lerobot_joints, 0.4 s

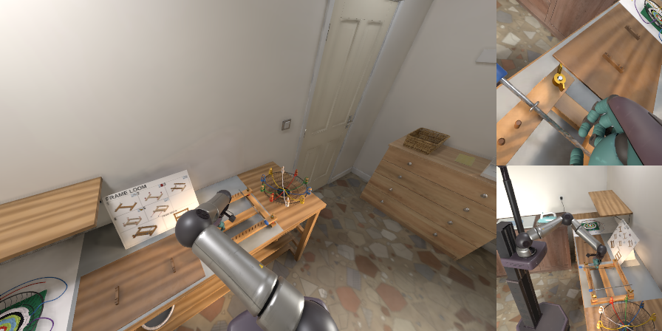R joints -43 78 -48 73 -101 -76 39, 537 205 51, 6 -20 -98, -46 86 -20, 7, tips 17 31 107, 18 63 108, 6 44 74, -10 40 66, -21 39 59. Torso joints 849. Base. Camera 29 140 889, 78 -15 -60, -19 -98 0
{"j1.pos": -43.1, "j2.pos": 78.3, "j3.pos": -48.2, "j4.pos": 72.8, "j5.pos": -100.8, "j6.pos": -76.0, "j7.pos": 39.4, "grip.pos": 7, "thumb_x.pos": 17.4, "thumb_y.pos": 31.1, "thumb_z.pos": 106.5, "index_x.pos": 18.0, "index_y.pos": 62.6, "index_z.pos": 108.0, "middle_x.pos": 5.8, "middle_y.pos": 43.8, "middle_z.pos": 74.3, "ring_x.pos": -10.1, "ring_y.pos": 39.9, "ring_z.pos": 66.3, "little_x.pos": -21.1, "little_y.pos": 39.4, "little_z.pos": 59.2, "t1.pos": 849.0, "forward.pos": 0.0, "left.pos": 0.0, "turn_left.pos": 0.0}

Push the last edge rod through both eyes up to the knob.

{"j1.pos": -42.7, "j2.pos": 79.9, "j3.pos": -47.6, "j4.pos": 71.3, "j5.pos": -100.5, "j6.pos": -75.5, "j7.pos": 39.3, "grip.pos": 8, "thumb_x.pos": 17.4, "thumb_y.pos": 30.8, "thumb_z.pos": 106.7, "index_x.pos": 18.0, "index_y.pos": 61.6, "index_z.pos": 107.8, "middle_x.pos": 5.7, "middle_y.pos": 43.9, "middle_z.pos": 74.5, "ring_x.pos": -10.1, "ring_y.pos": 39.8, "ring_z.pos": 66.3, "little_x.pos": -21.5, "little_y.pos": 39.5, "little_z.pos": 58.4, "t1.pos": 849.1, "forward.pos": 0.0, "left.pos": 0.0, "turn_left.pos": 0.0}
